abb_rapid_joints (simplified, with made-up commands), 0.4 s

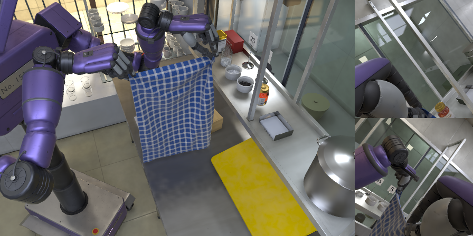R joints 91 9 -68 130 30 -91 74, 550 195 670, 48 38 -79, 63 47 62, 0, tips 26 70 218, 29 93 220, 11 79 110, -18 75 98, -39 73 89. L joints 53 27 -9 122 6 -101 25, 832 480 678, 57 16 -81, -77 -24 -59, 0, tips 27 -64 219, 29 -87 219, 11 -79 110, -18 -75 98, -39 -73 89. Torso joints 671. Camera 1171 -641 1476, -29 62 -73, 91 42 -1
T_ROB_R: MoveAbsJ [91.3,8.8,-68.2,130.3,30.0,-90.7,74.3], v10, fine, tool0;
T_ROB_R: g_MoveTo 0.0;
T_ROB_R: Set_thumb [25.8,69.5,218.2];
T_ROB_R: Set_index [28.5,93.1,220.4];
T_ROB_R: Set_middle [11.2,79.1,110.0];
T_ROB_R: Set_ring [-17.8,75.1,98.0];
T_ROB_R: Set_little [-38.8,73.3,88.8];
T_ROB_L: MoveAbsJ [53.1,26.9,-9.0,122.2,6.3,-100.9,24.8], v10, fine, tool0;
T_ROB_L: g_MoveTo 0.0;
T_ROB_L: Set_thumb [26.8,-64.1,219.1];
T_ROB_L: Set_index [29.5,-87.3,219.1];
T_ROB_L: Set_middle [11.0,-78.8,110.1];
T_ROB_L: Set_ring [-17.9,-74.9,98.1];
T_ROB_L: Set_little [-38.9,-73.5,89.1];
Set_torso [670.8];

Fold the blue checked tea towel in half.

T_ROB_R: MoveAbsJ [91.3,8.8,-68.2,130.4,30.1,-90.8,74.3], v10, fine, tool0;
T_ROB_R: Set_thumb [27.6,84.2,213.6];
T_ROB_R: Set_index [30.7,78.6,215.4];
T_ROB_R: Set_middle [11.1,79.1,109.9];
T_ROB_R: Set_ring [-18.2,75.5,97.8];
T_ROB_R: Set_little [-37.9,73.3,88.5];
T_ROB_L: MoveAbsJ [53.0,26.9,-9.0,122.2,6.3,-100.8,24.8], v10, fine, tool0;
T_ROB_L: g_MoveTo 0.3;
T_ROB_L: Set_thumb [26.9,-80.7,214.1];
T_ROB_L: Set_index [31.3,-76.4,215.4];
T_ROB_L: Set_middle [11.0,-79.0,110.2];
T_ROB_L: Set_ring [-18.3,-75.3,97.6];
T_ROB_L: Set_little [-37.8,-72.8,89.3];
